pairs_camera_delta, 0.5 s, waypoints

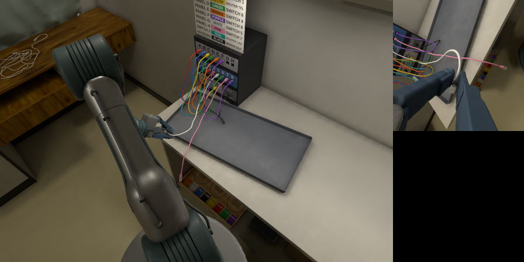R -114 16 1053, 63 16 76, -35 93 9, 10. Base. Camera 1681, -9 -63 -77

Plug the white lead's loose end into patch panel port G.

position x=+30 y=-78 z=-33 rotation rx=+15.1 ry=+6.4 rz=+30.1 grip=-10 | base forward=+0 left=+0 turn_left=+0.0
